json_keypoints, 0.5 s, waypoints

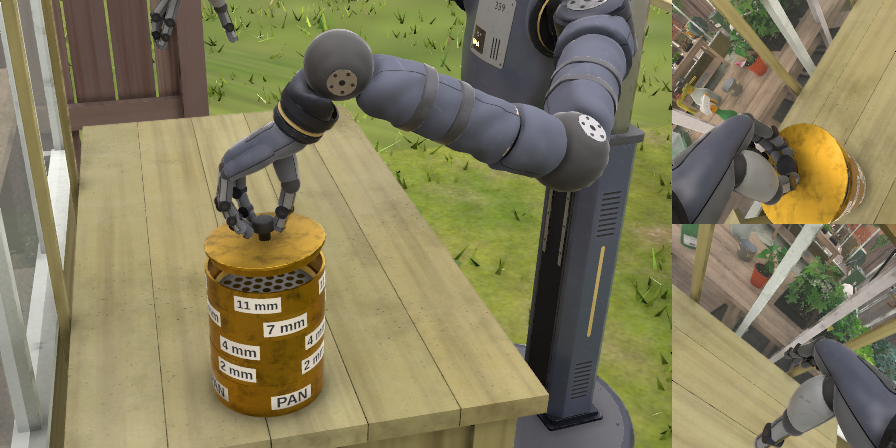R 604 -108 311, 0 0 -100, 100 0 0, 96, tips 15 -12 123, 21 106 124, 4 106 125, -13 107 122, -28 104 102. L 619 414 235, -4 3 -100, -84 54 5, 19, tips 16 -30 124, 22 -64 126, 4 -64 125, -13 -58 122, -28 -60 109. Base. Camera 815 1302 708, -27 -84 -47, -95 31 0
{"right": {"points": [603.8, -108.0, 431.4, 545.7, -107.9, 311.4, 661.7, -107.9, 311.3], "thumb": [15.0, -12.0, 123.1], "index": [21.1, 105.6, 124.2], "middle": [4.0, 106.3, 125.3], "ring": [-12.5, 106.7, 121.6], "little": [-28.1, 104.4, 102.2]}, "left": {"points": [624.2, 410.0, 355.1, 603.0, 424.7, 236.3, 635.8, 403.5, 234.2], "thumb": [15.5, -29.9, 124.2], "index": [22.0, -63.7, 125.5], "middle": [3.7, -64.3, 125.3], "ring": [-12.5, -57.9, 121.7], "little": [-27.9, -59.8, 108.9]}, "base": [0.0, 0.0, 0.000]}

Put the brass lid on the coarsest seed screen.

{"right": {"points": [603.5, -108.0, 431.4, 545.5, -108.0, 311.4, 661.5, -108.0, 311.4]}, "left": {"points": [619.8, 412.2, 331.8, 609.4, 420.2, 211.9, 630.1, 406.9, 211.7], "thumb": [17.5, -48.5, 118.3], "index": [20.9, -51.8, 121.5], "middle": [4.1, -58.2, 123.2], "ring": [-12.5, -57.4, 121.6], "little": [-27.9, -59.7, 109.0]}, "base": [-0.2, 0.0, 0.000]}
